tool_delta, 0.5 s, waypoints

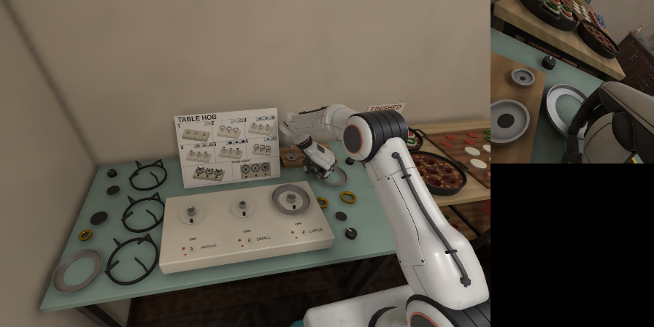R 315 752 758, 0 100 0, 97 0 -23, 0, tips 24 55 154, 27 74 156, 9 61 96, -14 57 86, -30 57 78. Base. Camera 762, 0 67 74, 100 0 0

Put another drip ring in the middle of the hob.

R477476419499499497500t501510495i501491495m500502494r499503494l499502495 B500500500
